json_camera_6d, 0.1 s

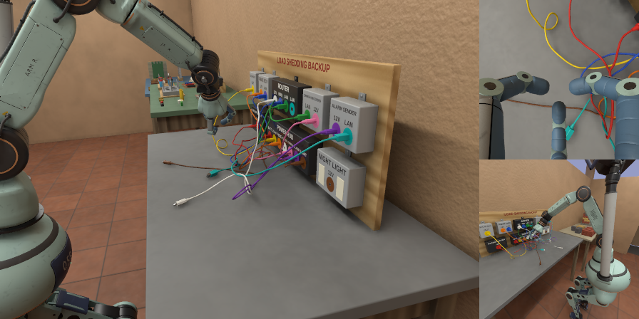R -76 -114 1105, 7 54 84, 74 54 -40, 27, tips 0 -21 133, 19 11 132, -19 10 132. Base. Camera 424, -4 -93 -35
{"arm": {"position": [-0.076, -0.114, 1.105], "rotation": [0.669, -0.650, 0.361, 0.741, 0.539, -0.401], "gripper": 0.027, "thumb": [0.000, -0.021, 0.133], "index": [0.019, 0.011, 0.132], "middle": [-0.019, 0.010, 0.132]}, "base": [0.000, 0.000, 0.000]}

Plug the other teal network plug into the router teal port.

{"arm": {"position": [-0.080, -0.103, 1.098], "rotation": [0.514, -0.664, 0.544, 0.856, 0.432, -0.283], "gripper": 0.027, "thumb": [0.000, -0.022, 0.133], "index": [0.019, 0.012, 0.133], "middle": [-0.019, 0.011, 0.133]}, "base": [0.000, 0.000, 0.000]}
